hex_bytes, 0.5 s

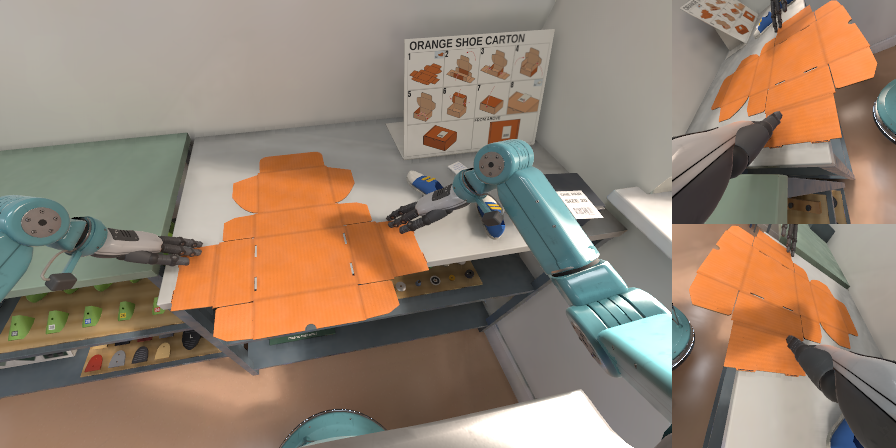R 222 512 370, 23 97 -11, -87 26 41, 29, tips 55 104 74, 26 141 100, 4 153 102. L -377 512 264, -18 97 -18, -68 -26 -69, 29, tips 56 -104 75, 26 -141 100, 5 -154 102. Base. Head -10 52. Camera 1330, 0 79 62, 100 0 0

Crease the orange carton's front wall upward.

A2D7DD6E652E8057ADB318008008008008008008008008007225D961D9747AAA18B528008008008008008007FF7FA7EB800800800800800
